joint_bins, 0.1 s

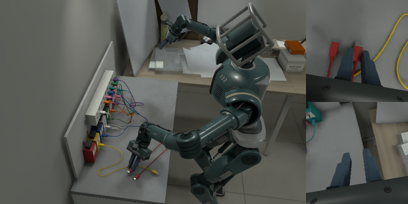R joints 36 78 -11 117 75 -87 28, 461 -408 260, 57 -1 -82, 0 -100 1, 22. L joints 94 50 -120 101 53 -78 120, 510 362 31, 31 49 -82, 84 -54 0, 15. Torso joints 382. Base. Camera 318 1189 1175, 9 -75 -65, -99 -13 2

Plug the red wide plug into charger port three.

129 128 128 128 128 128 128 51 136 130 132 133 133 123 119 0 128 128 128 128
